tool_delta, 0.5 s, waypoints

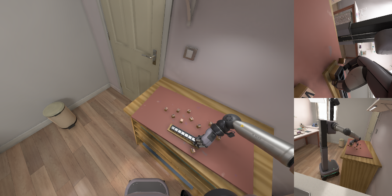R 273 586 207, -41 86 30, -58 1 -81, 17, tips 15 18 104, 12 57 105, 6 37 53, -8 36 47. Base. Head 0 48. Camera 1483, 0 74 67, 100 0 0

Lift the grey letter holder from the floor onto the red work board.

R504501507500500500485t504516496i502485495m500500500r500500500 B500500500
